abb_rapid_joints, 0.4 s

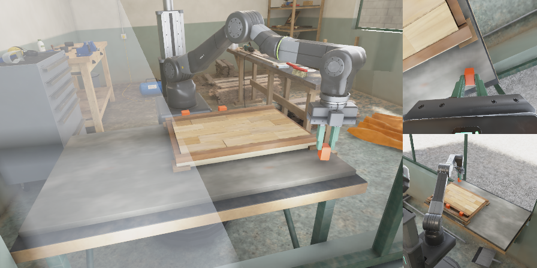R joints -29 71 23 0 86 49, 746 307 866, 0 0 -100, 35 94 0, 22. Torso joints 400. Base. Camera 1297 -157 1226, -88 18 -43, 22 97 -5
MoveAbsJ [-29.0,71.0,23.1,0.0,85.8,49.5], vmax, fine, tool0;
g_MoveTo 21.8;
Set_torso [399.5];
Set_base [0.0,0.0,0.0];

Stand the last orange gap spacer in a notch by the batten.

MoveAbsJ [-31.7,55.9,44.9,-0.1,78.8,63.2], vmax, fine, tool0;
g_MoveTo 0.0;
Set_base [0.2,0.0,0.0];
